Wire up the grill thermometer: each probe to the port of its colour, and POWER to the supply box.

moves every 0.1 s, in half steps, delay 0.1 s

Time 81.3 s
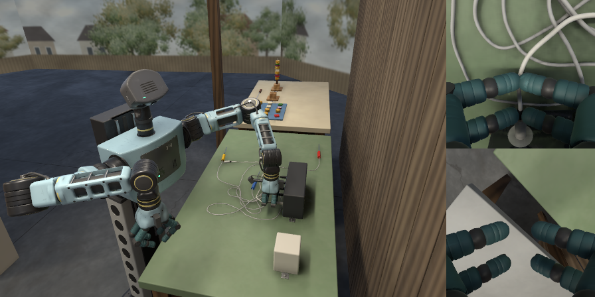C528 R444658423500600500585501553018t519483609i519517609m481517609r481483609e369612419 L536703518501600500528500596000t519505609i519493610m481491608r481509607e522628590

Lt500496497i500506496m500502498r500498499
Lt500497498i500505497m500501499r500499500
Lt500496497i500506496m500502498r500498499
Lm500503498
Lt500497498i500505496m500502499r500499499
Lt500503499i500499498m500498500r500503500
Lt500509499i500493499m500494501r500507501
Lt500511499i500490499m500493501r500508501
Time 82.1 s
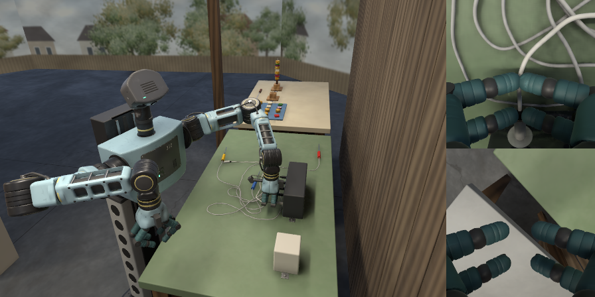C528 R444658423500600500585501553018t519483609i519517609m481517609r481483609e369612419 L536703518500600500528500596000t519507609i519492609m481490608r481510607e522628590

Lt500509500i500491500m500494501r500506501
Li500495500
hold
hold
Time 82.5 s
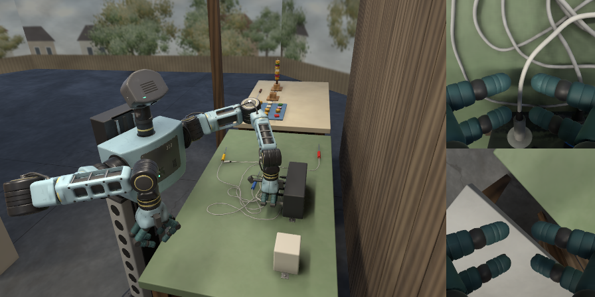C528 R444658423500600500585501553018t519483609i519517609m481517609r481483609e369612419 L536703518500600500528500596017t519517609i519483609m481483609r481516609e522628590

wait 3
L500500500
L500496500
L498490501
L495480503
L491472504
